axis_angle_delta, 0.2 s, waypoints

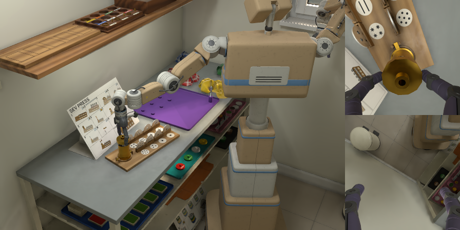R 359 -388 328, 0 0 -100, 0 100 0, 126, tips 0 -74 146, 0 74 147. L -250 723 134, 0 0 -100, -88 -48 0, 60, tips 0 38 146, 0 -39 146. Base. Camera -1858 437 1285, 85 2 -53, 2 -100 0

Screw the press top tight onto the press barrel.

right position: 0.1 -0.1 0.0; index: 0.0 0.0 0.0
left position: 0.0 -0.1 0.1; rotation: 0.01 0.01 -1.00 4.2; gripper: 4.5; thumb: 0.0 -2.6 -0.7; index: 0.0 3.8 -1.2
base: 0.0 0.0 0.0
